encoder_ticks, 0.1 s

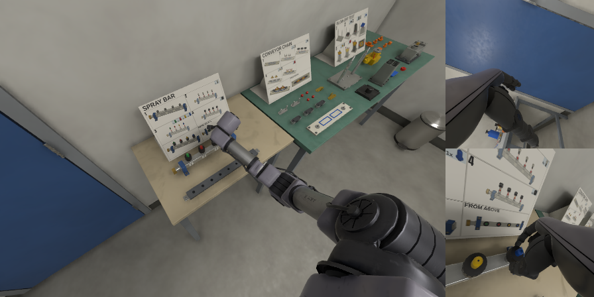R joints 18 23 80 -8 -78 55, 531 -527 941, -1 0 -100, 52 -85 0, 20, tips 15 21 125, 22 69 125, 5 44 67, -12 41 59, -28 39 53. L joints -10 24 110 154 41 -161, 503 376 929, 42 55 -73, -89 9 -45, 96, tips 15 12 123, 26 -105 124, 5 -106 125, -16 -106 122, -40 -102 103. Torso joints 554. Base. Head -53 56. Camera 203 -56 1655, 34 -44 -83, -80 -60 0
2254,2313,2959,1955,1163,2679,20,15,21,125,22,69,125,5,44,67,-12,41,59,-28,39,53,1936,2323,3299,3803,2516,219,96,15,12,123,26,-105,124,5,-106,125,-16,-106,122,-40,-102,103,554,0,0,2048,1447,2686

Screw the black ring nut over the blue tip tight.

2193,2394,3024,2165,1279,2428,18,15,23,125,22,70,125,5,44,73,-12,40,65,-28,38,58,1937,2321,3299,3801,2515,218,96,15,12,123,26,-105,124,5,-106,125,-16,-106,122,-40,-102,103,554,0,0,2048,1446,2686
